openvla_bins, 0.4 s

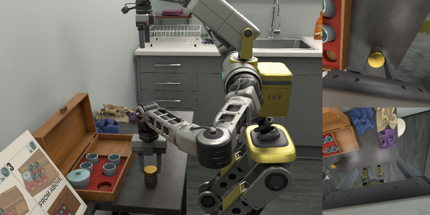R -70 -278 1390, 3 92 38, 13 -38 91, 110. L -36 207 1095, 3 93 38, 100 1 -9, 45. Base. Camera 1452, -3 -92 -38

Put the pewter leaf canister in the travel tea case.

128 128 128 128 128 128 255 128 118 124 128 128 128 87 128 128 128
